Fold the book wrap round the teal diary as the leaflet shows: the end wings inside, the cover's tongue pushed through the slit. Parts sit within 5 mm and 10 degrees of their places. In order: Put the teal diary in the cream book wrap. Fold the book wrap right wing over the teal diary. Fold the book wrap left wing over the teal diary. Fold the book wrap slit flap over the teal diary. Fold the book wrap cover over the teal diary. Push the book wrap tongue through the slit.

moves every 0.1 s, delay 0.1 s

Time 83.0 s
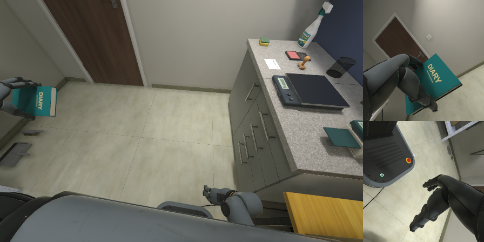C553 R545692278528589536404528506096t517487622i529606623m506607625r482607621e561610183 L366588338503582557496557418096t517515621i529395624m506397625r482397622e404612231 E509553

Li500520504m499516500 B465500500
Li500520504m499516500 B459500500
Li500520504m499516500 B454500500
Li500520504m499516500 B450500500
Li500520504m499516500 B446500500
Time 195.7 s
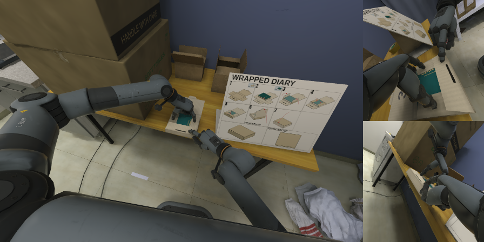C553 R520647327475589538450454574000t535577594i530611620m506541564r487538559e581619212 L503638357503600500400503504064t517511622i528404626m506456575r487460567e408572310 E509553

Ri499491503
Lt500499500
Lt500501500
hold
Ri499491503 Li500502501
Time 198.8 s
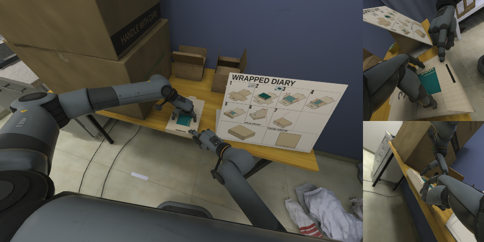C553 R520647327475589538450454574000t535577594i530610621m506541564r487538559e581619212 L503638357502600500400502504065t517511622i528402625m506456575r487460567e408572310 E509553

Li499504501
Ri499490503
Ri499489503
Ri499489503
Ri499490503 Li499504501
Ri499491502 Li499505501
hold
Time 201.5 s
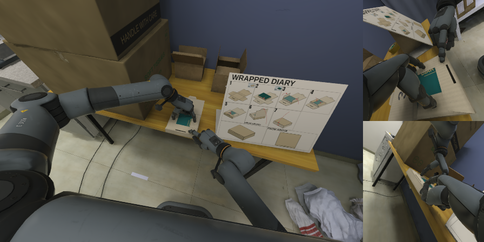C553 R520647327475589538450454574000t535577594i530610621m506541564r487538559e581619212 L503638357502600500400502504062t517509622i528404626m506456575r487460567e408572310 E509553

Ri499493503
hold
Ri499492503 Li499503501
Ri499492502
hold
Ri499493502 Lt501499500
Ri499493502
hold
Li500502500
Ri499492502
hold
Li500502500
hold
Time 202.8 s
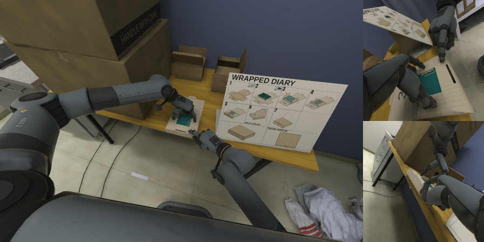C553 R520647327475589538450455574000t535577594i530610620m506541564r487538559e581619212 L503638357502600500400502504063t518509622i528403625m506456575r487460567e408572310 E509553

Ri499491502
Li499503501
hold
Ri499492503 Li499504501
Li499504501
Li499504501
Ri499490503 Li499504501
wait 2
Ri499490503 Li499503500
hold
Ri499490504 Li499502500
hold
Lt500499501i499503501
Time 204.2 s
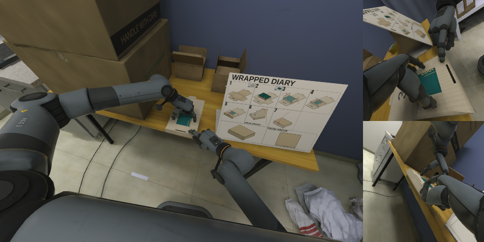C553 R520647327475589538450454574000t535577594i529610621m506541564r487538559e581619212 L503638357502600500400502504063t518509621i528403625m506456575r487460567e408572310 E509553

Ri499491503
Li499504501
Lt500499500
hold
Li499503500
Ri499492502 Lt500498501
hold
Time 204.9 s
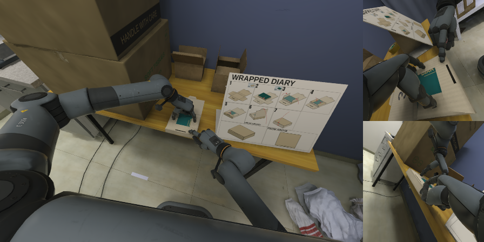C553 R520647327474589538450454574000t535577594i529609621m506541564r487538559e581619212 L503638357502600500400502504063t517509622i528404626m506456575r487460567e408572310 E509553

hold
Lt500498500
Lt500499499i499504501
hold
Lt500498500i499505501
Lt500498501
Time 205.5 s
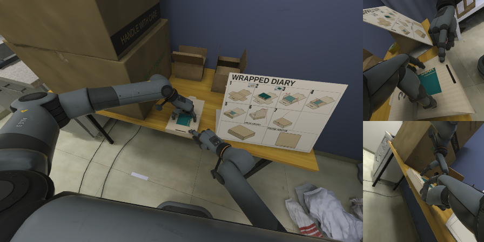C553 R520647327475589538450454574000t535577594i530610621m506541564r487538559e581619212 L503638357502600500400502504063t517509622i528403626m506456575r487460567e408572310 E509553

Li499506501
hold
Ri499492503
hold
Li499506501
Lt500499500
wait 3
Lt501498500
hold
hold
Ri499492502
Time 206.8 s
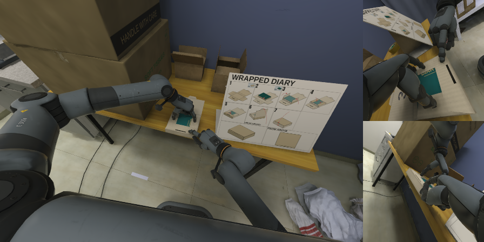C553 R520647327475589538450454574000t535577594i530610620m506541564r487538559e581619212 L503638357502600500400502504062t518509622i528404626m506456575r487460567e408572310 E509553

hold
Lt500498501
hold
hold
hold
Lt500499500i499506501
Ri499492503
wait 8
Ri499491503 L498504500
L498499500i499506501
L499495501i499506501
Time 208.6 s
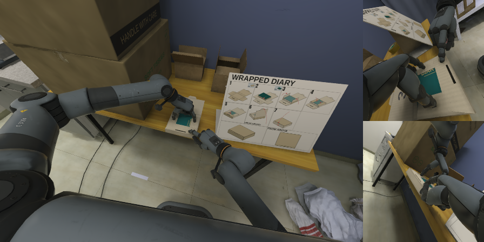C553 R520647327474589538450454574000t535577594i530610621m506541564r487538559e581619212 L503638357502600500400502504061t517508622i528405626m506456575r487460567e408572309 E509553

L500492501t500502500
Lt500504500i501492499
Li501487498
Ri499492503 L500500501t500503499i501487497
Lt500501500
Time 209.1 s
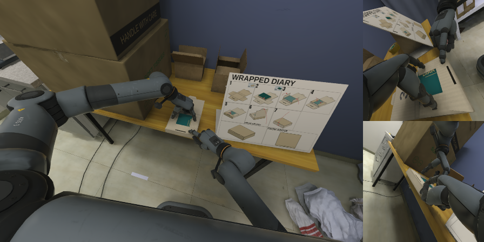C553 R520647327474589538450454574000t535577594i529610621m506541564r487538559e581619212 L502635357501600500400501504067t517512622i528400625m506456575r487460567e408570309 E509553

hold
hold
Ri499492502 Li500499500
hold
hold
hold
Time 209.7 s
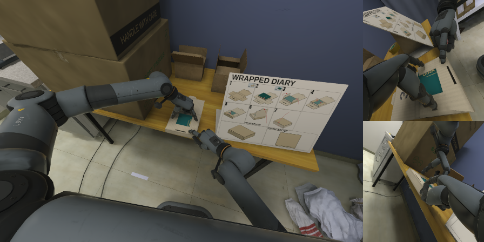C553 R520647327474589538450454574000t535577594i530610621m506541564r487538559e581619211 L502635357501600500400501504071t517513622i529394624m506456575r487460567e408570309 E509553

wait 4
Ri499493503
hold
hold
hold
Ri499493502 L501497505500497500500t500495501i500505501
L503494511500492500500t500489502i499511502
L505496521499485501500t500487502i499511501
L507501531499478502500t500487498i499512497
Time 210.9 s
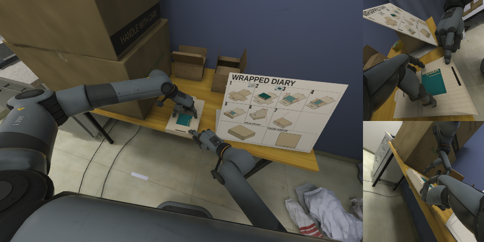C553 R520647327474589538450454574000t535577594i530610621m506541564r487538559e581619212 L503633360501600500400501495059t517505623i528403625m506456575r487460567e408570310 E509553

Ri499492502 L508504537499474502500t500489493i499510494
L508507538499473502500t500489488i499511488
L509507539500473502500t500489486i499511486
Ri499492503 L509507538500473502500t500489490i499510490
L509507538500473502500t500499500i500501500r500500499e527504509
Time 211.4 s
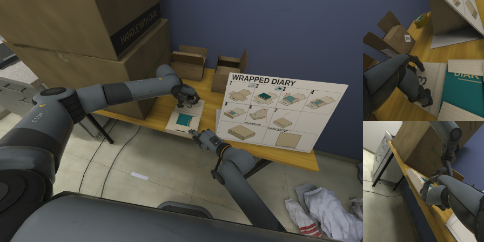C553 R520647327475589538450454574000t535577594i530610620m506541564r487538559e581619211 L507636380498600496414496448030t517486611i527422611m506456575r487460567e417572314 E509553

L508506539501473502500t500492498i499507497m500500498r500500498
L508506539501473502500t500498498i500503498m500499500r500500499
L508508537500474502500t500490495i499510495m500500498r500500499
L507514530500478502500t500500499i500500501m500500501r500500501
L505519521501485501500t500498500i500503500m500501500r500499500
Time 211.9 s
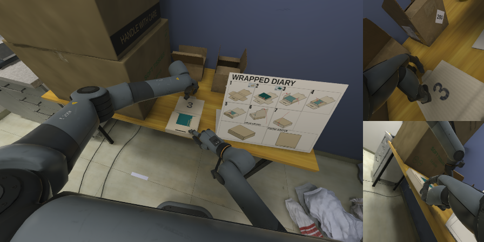C553 R520647327475589538450454574000t535577594i530610621m506541564r487538559e581619211 L511640400497600493450493414017t517477607i526431607m506456574r487460566e436574319 E509553

L502519511501492501500t500503501i500496501m500500501r500500501
L501516504m500500501
L500512501
L500508500
hold
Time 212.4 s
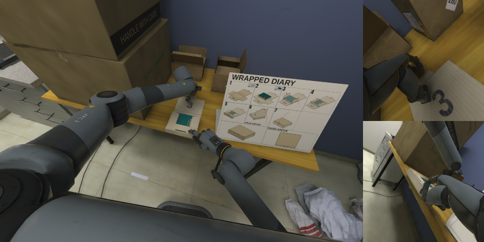C553 R520647327474589538450454574000t535577594i530610621m506541564r487538559e581619212 L512648405497600494459493409021t517479608i526428608m506456575r487460567e447578318 E509553

Li500500501
L500503500
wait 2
L498503497i500499501
L495502495
L495502493i500499501
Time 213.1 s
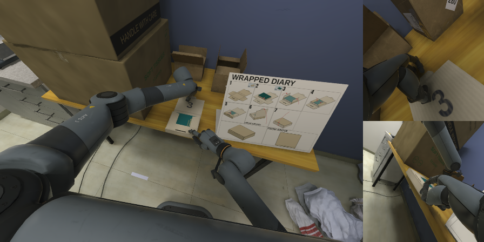C553 R520647327474589538450454574000t535577594i530610621m506541564r487538559e581619212 L512648404497600494459494409021t517479608i526428608m506456575r487460567e446579318 E509553

L496502493
hold
L499502498500500500500i500503500
L499501498503500498500i500504500
L499500498507500497500i500505500
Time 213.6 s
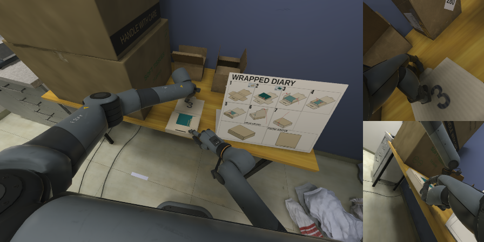C553 R520647327474589538450454574000t535577594i530610621m506541564r487538559e581619211 L511647402497600495459494409023t517480608i527424610m506456575r487460567e442579318 E509553

L499499497511500496500
L499498496512501494500i500506499e478510492
L499498495511501494500i499507498e480510491
L500499494509500496500t500497499i500502499m500500499r500500499e485511491
L500500494i500501499m500500498r500500498
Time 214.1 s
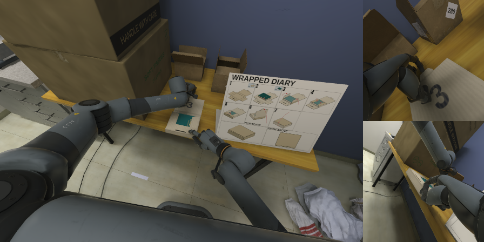C553 R520647327474589538450454574000t535577594i530610621m506541564r487538559e581619211 L510646402506599514460515410022t517480607i527424611m506456575r487460567e432584314 E509553

L500499494m500500497
L499499493499501500500t500499500r500500498
L499501491497501501500
L499503490494501502500m500500499
Ri499493503 L498504491492501504500t500499500r500499499
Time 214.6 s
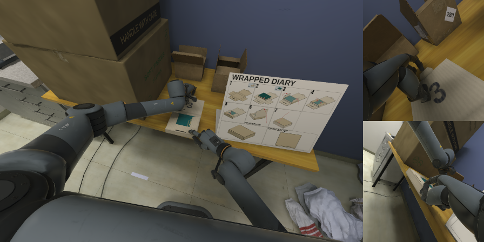C553 R520647327474589538450454574000t535577594i529609621m506541564r487538559e581619211 L510645399507598516460518410022t517477607i527421611m506456572r487460564e428585313 E509553

L498507492488501506500i499506499m500500499
L498511493485500507500i500505500m500500499
Ri499494502 L500508497488500505500
L500506498493501503500t500499500i500503498
Ri499495502 L500503499498501501500i500503498
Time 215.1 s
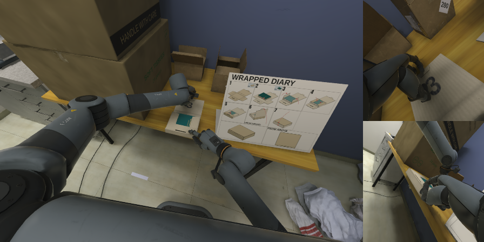C553 R520647327474589538450454574000t535577594i529610621m506541564r487538559e581619211 L509647395499600497460497409019t518476607i527425609m506456571r487459563e432580316 E509553

L500501501502500500500t500498500i500504499m500500499r500500499
L501498506504496499500i500503500
Ri499493502 L504496509504492499500t500505501i500501502m500500504r500501504
L507499512502491499500i500499502m500500505
Ri499493501 L509502515501492500500
